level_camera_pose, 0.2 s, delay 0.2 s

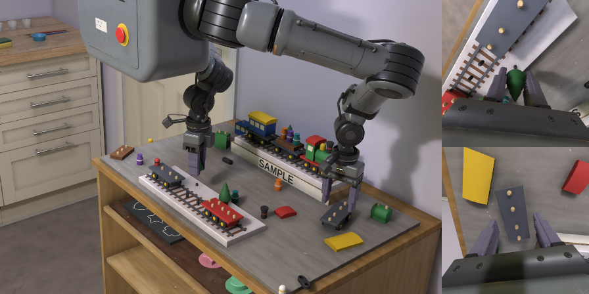R 340 794 1361, 0 100 0, -83 0 56, 64. L -40 782 1505, 0 100 0, 37 1 93, 33. Base. Camera 871, 2 43 90, 100 -4 0
R585699590500600500417500556064 L490696626500600500537501593033 B500500500

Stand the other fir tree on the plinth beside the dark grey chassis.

R585700590 L490697626500600500537501593027
